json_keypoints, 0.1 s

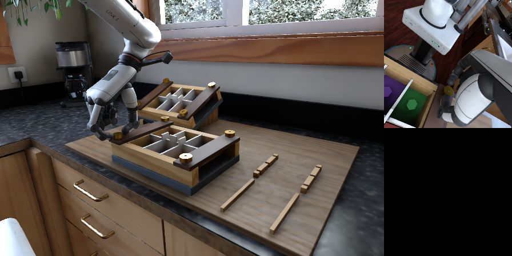R 451 229 88, 1 0 -100, -100 -7 -1, 14, tips 25 42 155, 25 92 157, 9 63 98, -14 58 88, -31 57 79. Base. Camera 147 -382 334, 65 68 -33, 71 -70 -3
{"arm": {"points": [449.9, 228.4, 207.8, 467.5, 229.9, 87.9, 433.7, 227.5, 87.7], "thumb": [24.6, 42.0, 154.9], "index": [25.3, 91.7, 156.6], "middle": [9.2, 62.6, 98.2], "ring": [-13.5, 57.5, 88.0], "little": [-31.0, 57.2, 78.7]}, "base": [0.0, 0.0, 0.000]}

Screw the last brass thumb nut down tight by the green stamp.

{"arm": {"points": [449.2, 229.0, 206.6, 465.4, 236.6, 86.7, 434.1, 221.3, 86.5], "thumb": [24.5, 40.8, 154.8], "index": [25.2, 91.8, 156.6], "middle": [9.2, 62.1, 104.7], "ring": [-14.1, 57.5, 90.8], "little": [-29.9, 55.1, 83.0]}, "base": [0.2, 0.1, 0.000]}
